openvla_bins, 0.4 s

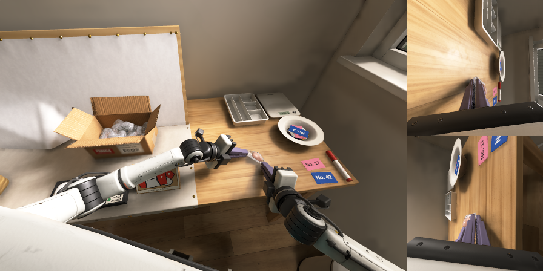R 234 119 577, 6 -29 96, -6 95 29, 4. L 165 73 622, 79 10 61, 46 -75 -48, 4. Base. Head 15 48. Camera 530, 0 -67 -74

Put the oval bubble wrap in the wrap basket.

131 122 132 135 113 61 0 130 130 125 160 138 162 0 128 128 128 128 128
